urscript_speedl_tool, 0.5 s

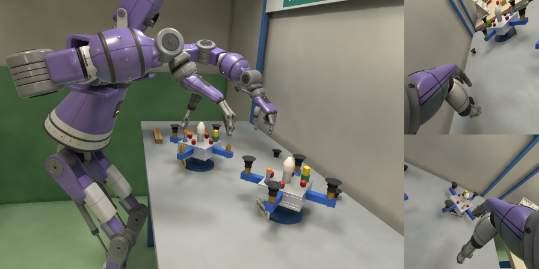R 25 218 735, 0 100 0, 99 0 -13, 96, tips 15 -12 123, 21 106 124, 4 106 125, -13 107 122. L 275 344 1183, 1 100 1, -66 0 75, 36, tips 15 -12 124, 15 -82 125, 6 -44 74, -10 -41 66. Base. Camera 468, 2 31 95, 100 -6 0

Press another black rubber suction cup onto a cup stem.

speedl(in_tool([0.000, 0.000, 0.000, 0.00, 0.00, 0.00]), a=5) # right
rq_move(0) # right
set_thumb([0.000, 0.000, 0.000]) # right
set_index([0.000, 0.000, 0.000]) # right
set_middle([0.000, 0.000, 0.000]) # right
set_ring([0.000, 0.000, 0.000]) # right
speedl(in_tool([-0.108, -0.075, 0.125, -0.01, 0.03, -0.61]), a=5) # left
rq_move(159) # left
set_thumb([0.000, 0.000, 0.000]) # left
set_index([0.000, 0.000, 0.000]) # left
set_middle([0.000, 0.000, 0.000]) # left
set_ring([0.000, 0.000, 0.000]) # left
set_base([0.000, 0.000, 0.000])
